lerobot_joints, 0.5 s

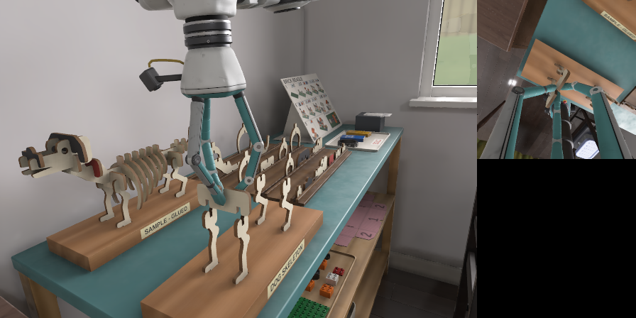R joints 86 18 -95 81 -92 84 4, 520 36 158, -3 0 -100, -51 -86 1, 7, tips 0 -6 199, 10 7 199, -9 7 199. Torso joints 457. Base. Camera 471 459 342, 6 -95 -29, -100 -4 -5
{"j1.pos": 85.9, "j2.pos": 18.2, "j3.pos": -95.3, "j4.pos": 81.1, "j5.pos": -92.0, "j6.pos": 83.6, "j7.pos": 3.8, "grip.pos": 4, "thumb_x.pos": 0.0, "thumb_y.pos": -5.9, "thumb_z.pos": 199.1, "index_x.pos": 9.8, "index_y.pos": 7.3, "index_z.pos": 198.7, "middle_x.pos": -9.2, "middle_y.pos": 7.3, "middle_z.pos": 199.4, "t1.pos": 457.4, "forward.pos": 0.0, "left.pos": 0.0, "turn_left.pos": 0.0}

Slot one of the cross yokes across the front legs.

{"j1.pos": 85.2, "j2.pos": 17.6, "j3.pos": -95.6, "j4.pos": 79.5, "j5.pos": -91.7, "j6.pos": 83.8, "j7.pos": 3.0, "grip.pos": 3, "thumb_x.pos": 0.0, "thumb_y.pos": 12.1, "thumb_z.pos": 191.9, "index_x.pos": 4.1, "index_y.pos": -5.4, "index_z.pos": 194.4, "middle_x.pos": -3.5, "middle_y.pos": -6.4, "middle_z.pos": 194.9, "t1.pos": 457.4, "forward.pos": 0.0, "left.pos": 0.2, "turn_left.pos": 0.0}
